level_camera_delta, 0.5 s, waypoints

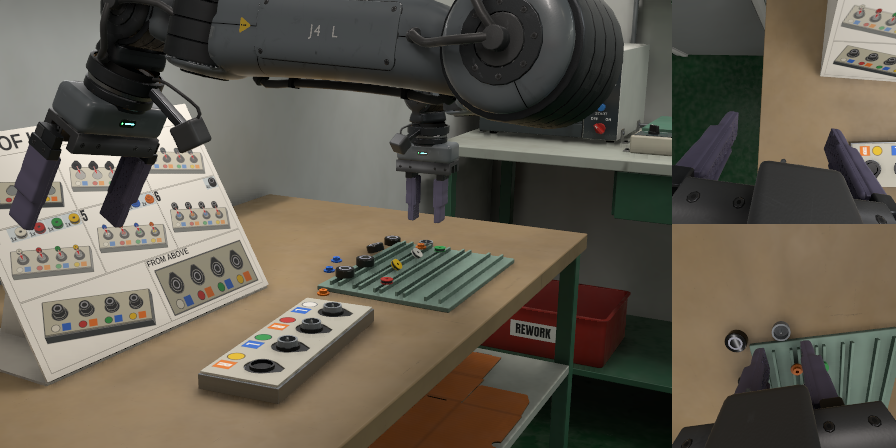R 154 366 1531, 0 100 0, 90 0 -43, 36. L -250 202 852, -43 90 11, 58 18 80, 94. Base. Camera 430, 0 24 97, 100 0 0

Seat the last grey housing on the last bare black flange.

R506523513500506499500 L500500499500500500500 B500500500
